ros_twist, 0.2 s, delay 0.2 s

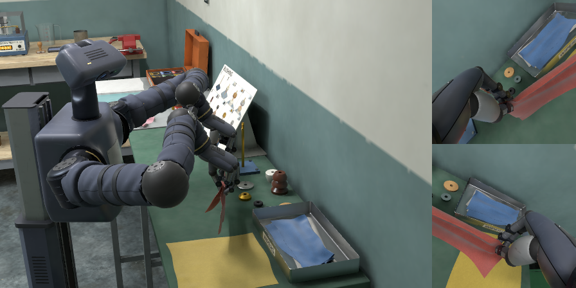R 423 -87 182, -1 3 -100, 100 1 -1, 0, tips 17 40 124, 24 52 126, 6 52 126, -10 43 56, -22 42 51. L 415 117 181, -2 -3 -100, -100 -2 2, 0, tips 17 -36 125, 24 -50 126, 6 -50 125, -10 -43 56, -22 -42 51. Base. Camera 476 -1406 843, -5 93 -37, 100 4 -2

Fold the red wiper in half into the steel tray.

right_twist: {linear: {x: 0.000, y: 0.000, z: 0.000}, angular: {x: 0.00, y: 0.00, z: 0.00}}
right_gripper: {position: 0.000}
right_thumb: {thumb_x: 0.000, thumb_y: 0.000, thumb_z: 0.000}
right_index: {index_x: 0.000, index_y: 0.000, index_z: 0.000}
right_middle: {middle_x: 0.000, middle_y: 0.000, middle_z: 0.000}
right_ring: {ring_x: 0.000, ring_y: 0.000, ring_z: 0.000}
right_little: {little_x: 0.000, little_y: 0.000, little_z: 0.000}
left_twist: {linear: {x: 0.000, y: 0.000, z: 0.000}, angular: {x: 0.00, y: 0.00, z: 0.00}}
left_gripper: {position: 0.000}
left_thumb: {thumb_x: 0.000, thumb_y: 0.000, thumb_z: 0.000}
left_index: {index_x: 0.000, index_y: 0.000, index_z: 0.000}
left_middle: {middle_x: 0.000, middle_y: 0.000, middle_z: 0.000}
left_ring: {ring_x: 0.000, ring_y: 0.000, ring_z: 0.000}
left_little: {little_x: 0.000, little_y: 0.000, little_z: 0.000}
cmd_vel: {linear: {x: 0.000, y: 0.000}, angular: {z: 0.00}}
